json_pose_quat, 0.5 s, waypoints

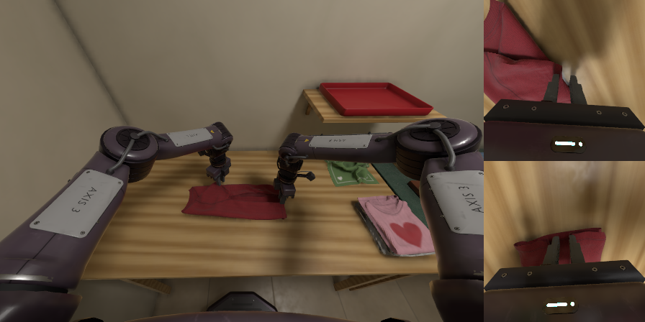R 514 -173 29, -11 0 -99, -99 -1 11, 17. L 608 101 30, -2 2 -100, 82 -57 -3, 18. Base. Head 0 45. Camera 140 0 643, 70 0 -71, 0 -100 0
{"right": {"position": [0.514, -0.173, 0.029], "rotation": [0.041, 0.711, -0.701, -0.039], "gripper": 0.017}, "left": {"position": [0.608, 0.101, 0.030], "rotation": [0.014, -0.887, -0.462, 0.006], "gripper": 0.018}, "base": [0.000, 0.000, 0.000], "head": [0.001, 0.787]}

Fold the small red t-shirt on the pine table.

{"right": {"position": [0.508, -0.173, 0.075], "rotation": [-0.002, 0.779, -0.627, 0.001], "gripper": 0.030}, "left": {"position": [0.598, 0.085, 0.078], "rotation": [0.001, -0.922, -0.387, -0.001], "gripper": 0.031}, "base": [-0.001, 0.000, 0.000]}
